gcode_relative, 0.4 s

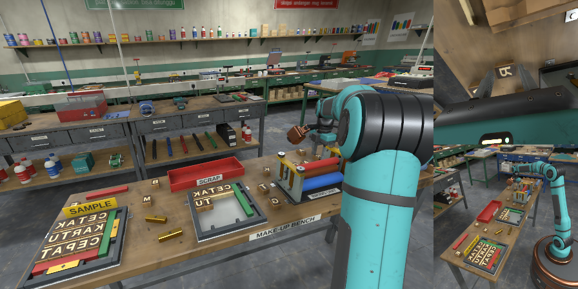R 605 -561 31, 0 0 -100, -98 19 0, 52. Camera 71 209 498, 82 -37 -43, -43 -90 -5

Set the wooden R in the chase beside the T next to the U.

G91 G1 X0.3 Y-0.2 Z0.2 A0.1 B0.1 C0.0 S33.0
